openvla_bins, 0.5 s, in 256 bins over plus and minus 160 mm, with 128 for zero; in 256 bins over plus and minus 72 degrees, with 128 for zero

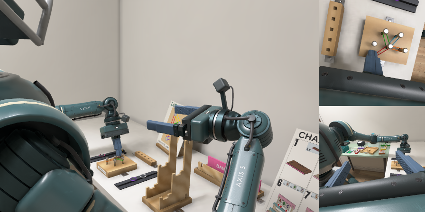R 18 26 658, -83 -10 56, 56 -28 78, 110. L -169 198 1152, 22 97 -10, -79 12 -60, 0. Base. Camera 530, 3 -97 -25

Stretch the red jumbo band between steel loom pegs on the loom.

128 128 128 128 128 128 255 137 128 131 128 128 128 0 128 128 128
